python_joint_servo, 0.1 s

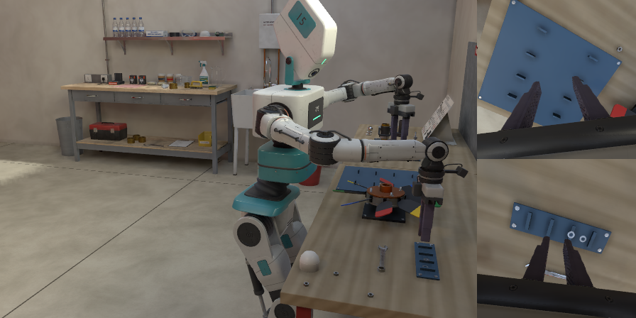R joints 83 42 -82 65 -95 92 8, 573 -334 73, -1 1 -100, 25 -97 -1, 26. L joints 99 75 -84 105 -84 103 74, 409 400 184, 0 0 -100, 68 -74 0, 58. Torso joints 356. Base. Camera 615 -1723 651, -40 88 -26, 91 42 -1
right.servo_j([1.452, 0.732, -1.431, 1.139, -1.666, 1.597, 0.147])
right.gripper.move(0.026)
left.servo_j([1.721, 1.304, -1.464, 1.837, -1.465, 1.801, 1.289])
left.gripper.move(0.058)
torso.move(0.356)
base.move(0.000, 0.000, 0.000)

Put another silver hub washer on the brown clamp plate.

right.servo_j([1.413, 0.720, -1.434, 1.031, -1.686, 1.537, 0.180])
left.servo_j([1.721, 1.305, -1.464, 1.837, -1.465, 1.801, 1.288])
